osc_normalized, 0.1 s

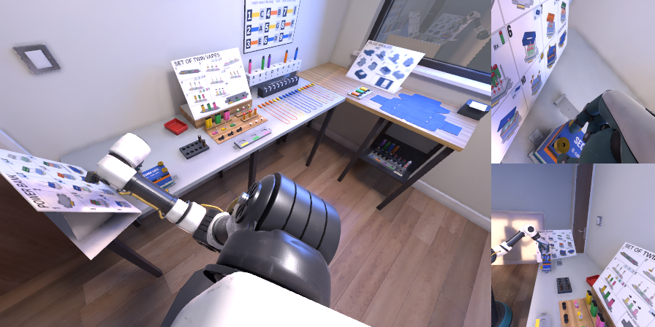R 534 -302 118, 0 0 -100, 97 -26 0, 16, tips 15 25 124, 15 69 125, 6 43 74, -10 40 66, -21 39 60. Base. Head -69 47. Camera 38 -77 647, 22 -63 -74, -93 -36 3

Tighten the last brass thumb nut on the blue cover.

[0.000, 0.000, 0.000, 0.000, 0.000, 0.000, 0.66, 0.000, 0.000, 0.000, 0.000, 0.000, 0.000, 0.000, 0.000, 0.000, 0.000, 0.000, 0.000, 0.000, 0.000, 0.000, 0.000, 0.000, 0.000, 0.000, 0.000]
